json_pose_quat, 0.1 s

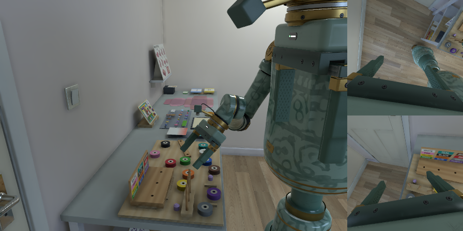R 406 17 237, 66 20 -72, 30 -95 1, 110. L 292 449 500, 0 0 -100, 0 -100 0, 110. Base. Camera 441 725 611, 2 -95 -31, -100 -1 -3
{"right": {"position": [0.406, 0.017, 0.237], "rotation": [0.054, -0.917, -0.143, -0.369], "gripper": 0.110}, "left": {"position": [0.292, 0.449, 0.500], "rotation": [0.001, 1.000, 0.000, -0.001], "gripper": 0.110}, "base": [0.000, 0.000, 0.000]}

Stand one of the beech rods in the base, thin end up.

{"right": {"position": [0.408, 0.018, 0.226], "rotation": [0.047, -0.927, -0.117, -0.354], "gripper": 0.089}}
